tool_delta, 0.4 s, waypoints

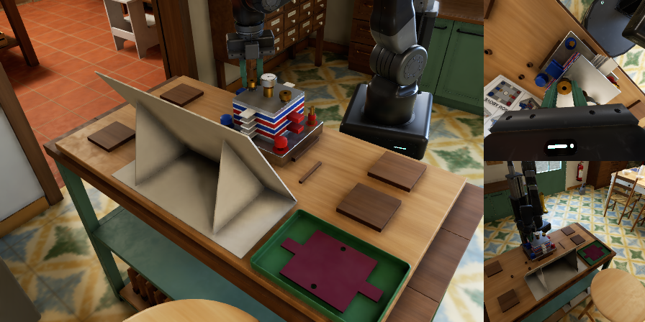R -2 472 923, 0 100 0, 100 0 9, 27. Base. Camera 645, -4 62 78, 100 6 0

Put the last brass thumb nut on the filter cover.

R501499501500500500512 B500500500
